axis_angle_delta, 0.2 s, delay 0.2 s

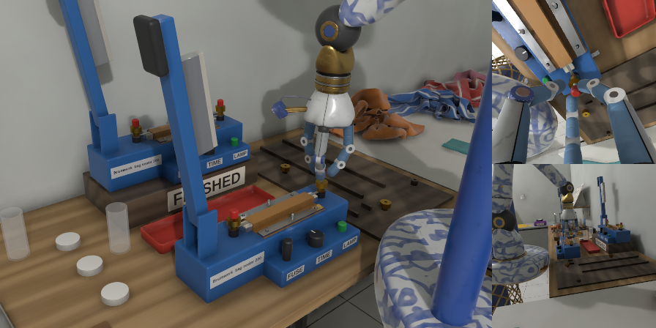R 268 253 131, -1 0 -100, 91 -41 -1, 19, tips 0 -22 146, 14 6 149, -14 5 148. Base. Camera -540 471 528, 90 -8 -43, -8 -100 3

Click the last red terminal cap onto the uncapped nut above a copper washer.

position: 0.2 -0.1 0.5; rotation: -0.41 0.45 -0.79 0.2; gripper: 1.5; thumb: 0.0 0.2 0.0; index: -0.2 0.0 -0.1; middle: 0.2 0.1 -0.1
base: 0.0 0.0 0.0
